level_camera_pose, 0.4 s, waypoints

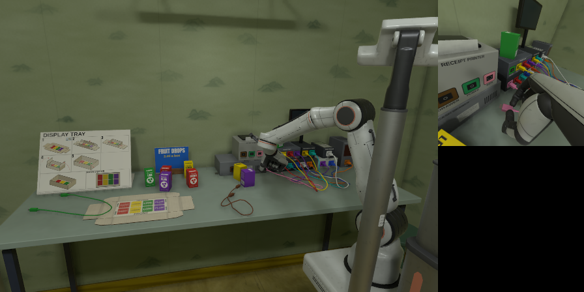R 264 527 1359, -23 90 37, 80 -4 60, 1, tips 26 50 154, 25 83 156, 9 63 90, -14 59 80, -31 59 73. Base. Camera 1391, 0 27 96, 100 -1 0
R566632590477590537580496560001t500500500i500500500m500500500r500500500l500500500 B500500500

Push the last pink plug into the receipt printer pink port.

R565624590486590540593499536000t501525487i505475485m500501499r500501500l501500500
